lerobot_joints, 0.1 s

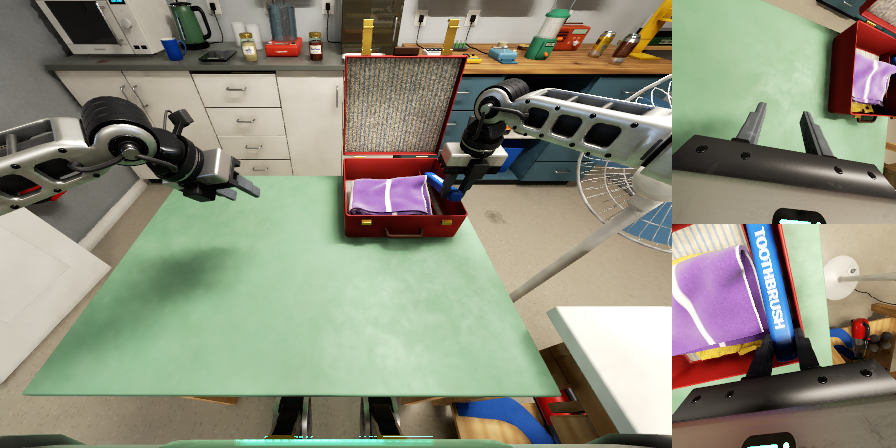R joints 88 45 -93 78 -93 83 35, 535 -284 108, 5 -2 -100, -3 -100 2, 29. L joints 72 63 -72 119 -108 65 52, 472 193 161, 45 -31 -84, -14 -95 27, 48. Torso joints 395. Base. Head 0 49. Camera 118 0 465, 66 0 -75, 0 -100 0
{"right_j1.pos": 88.0, "right_j2.pos": 45.4, "right_j3.pos": -93.0, "right_j4.pos": 78.5, "right_j5.pos": -92.9, "right_j6.pos": 83.5, "right_j7.pos": 35.2, "right_grip.pos": 26, "left_j1.pos": 72.3, "left_j2.pos": 62.9, "left_j3.pos": -71.6, "left_j4.pos": 119.2, "left_j5.pos": -107.7, "left_j6.pos": 65.3, "left_j7.pos": 52.1, "left_grip.pos": 44, "t1.pos": 394.6, "forward.pos": 0.0, "left.pos": 0.0, "turn_left.pos": 0.0, "pan.pos": -0.1, "tilt.pos": 48.6}

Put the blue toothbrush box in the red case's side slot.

{"right_j1.pos": 87.6, "right_j2.pos": 45.5, "right_j3.pos": -93.3, "right_j4.pos": 79.1, "right_j5.pos": -93.9, "right_j6.pos": 82.6, "right_j7.pos": 35.8, "right_grip.pos": 19, "left_j1.pos": 72.3, "left_j2.pos": 62.9, "left_j3.pos": -71.6, "left_j4.pos": 119.2, "left_j5.pos": -107.7, "left_j6.pos": 65.3, "left_j7.pos": 52.1, "left_grip.pos": 44, "t1.pos": 394.7, "forward.pos": -0.2, "left.pos": 0.0, "turn_left.pos": 0.0, "pan.pos": 0.0, "tilt.pos": 48.6}
